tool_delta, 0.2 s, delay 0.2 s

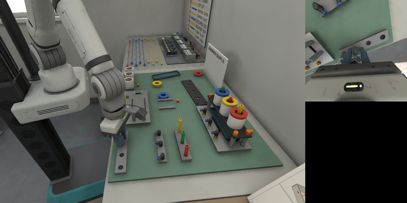R -122 437 374, 0 100 1, -27 1 -96, 26. Base. Camera 1302, -2 59 80, 100 3 0

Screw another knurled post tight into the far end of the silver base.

R500500499500500500484
